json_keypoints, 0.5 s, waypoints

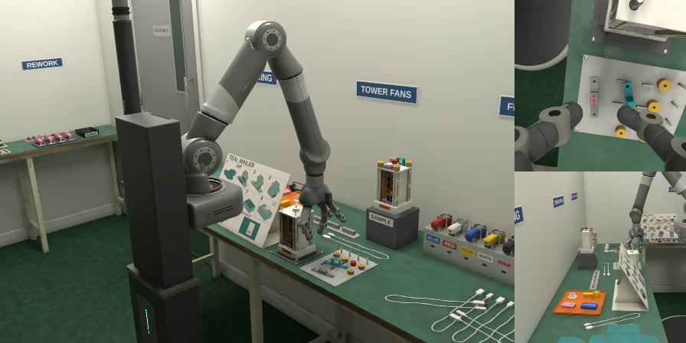R 423 -116 146, -1 0 -100, 99 12 -1, 36, tips 0 -31 176, 30 125 157, 0 28 178, -30 122 159. Base. Camera -709 -1259 881, 59 75 -31, 78 -63 -4
{"arm": {"points": [423.8, -115.8, 266.4, 395.4, -118.8, 146.6, 450.8, -112.3, 146.3], "thumb": [0.0, -30.7, 175.9], "index": [30.3, 124.9, 156.6], "middle": [0.0, 28.4, 178.2], "ring": [-30.3, 122.5, 159.0]}, "base": [0.0, 0.0, 0.000]}

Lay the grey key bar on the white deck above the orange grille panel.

{"arm": {"points": [414.7, -145.8, 188.7, 387.5, -150.5, 68.7, 442.3, -141.5, 68.8], "thumb": [0.0, -30.9, 175.8], "index": [30.3, 125.0, 156.5], "middle": [0.0, 29.2, 178.2], "ring": [-30.3, 125.1, 156.5]}, "base": [-0.2, 0.0, 0.000]}
